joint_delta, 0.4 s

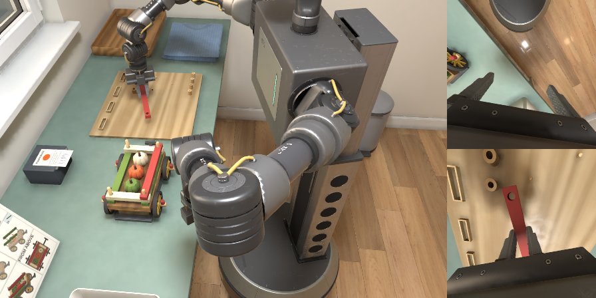R joints 93 52 -121 89 -61 3 31, 513 -452 826, 0 0 -100, -100 -10 -1, 21. L joints 114 45 -125 140 -66 -3 -157, 365 298 940, 0 0 -100, -41 91 0, 110. Torso joints 737. Base. Camera 394 807 1761, -12 -68 -72, -99 17 0

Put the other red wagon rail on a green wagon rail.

R591444539589405534671479 L498500499499501498499500 T501 B500500500
